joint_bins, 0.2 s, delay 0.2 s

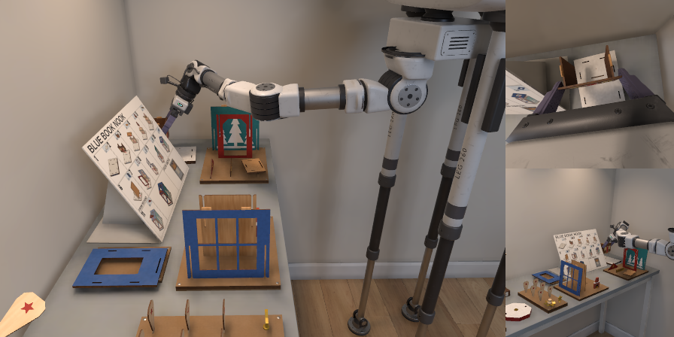R joints 12 84 82 62 131 80 -66, 842 -465 120, 56 -8 -82, -17 -99 -1, 100. Torso joints 632. Base. Camera 904 857 588, -25 -86 -45, -96 28 0

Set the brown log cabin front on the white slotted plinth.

131 125 129 120 129 123 129 209 128 128 128 128
